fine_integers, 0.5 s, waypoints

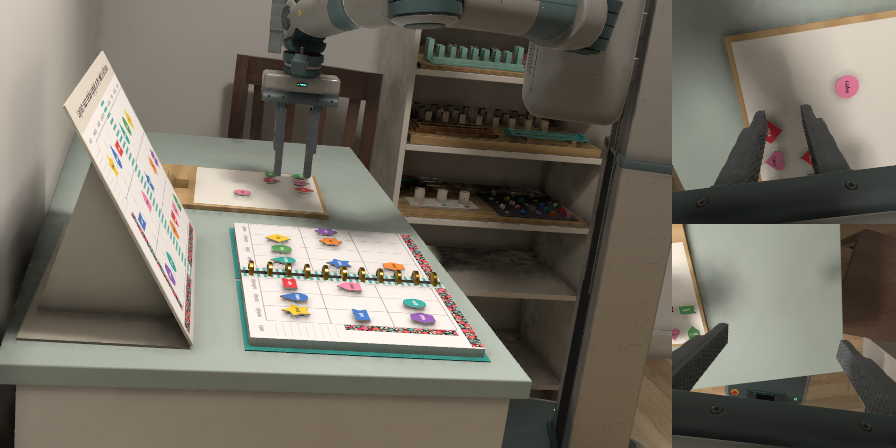R 625 -17 231, 0 0 -100, 0 -100 0, 128. L 530 317 58, -1 1 -100, 97 23 -1, 40. Base. Camera 300 2033 478, 8 -96 -28, -99 -12 11
62490,-1690,23120,31395,-11,-33,12800,53035,31702,5844,-19470,-24533,3,4003,0,0,0

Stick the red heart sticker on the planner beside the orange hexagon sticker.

62468,-1682,23137,31406,-10,-16,12800,57512,24477,4205,-19652,-24541,1,4003,-1,-1,1
